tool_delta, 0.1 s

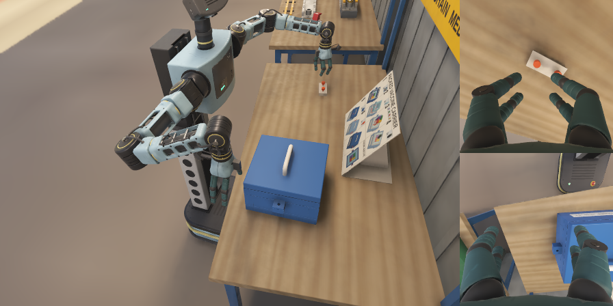R -80 728 599, 0 100 0, 37 0 93, 112, tips 19 -66 131, 19 66 131, -19 66 131, -19 -66 131. L 419 876 1486, -1 100 0, 25 0 -97, 44, tips 19 30 131, 19 -30 131, -19 -30 131, -19 30 131. Base. Camera 991, -7 70 71, 100 10 0

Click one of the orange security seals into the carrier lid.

R500500500 L500500511500501500501t500500500i500500500m500500500r500500500 B500500500
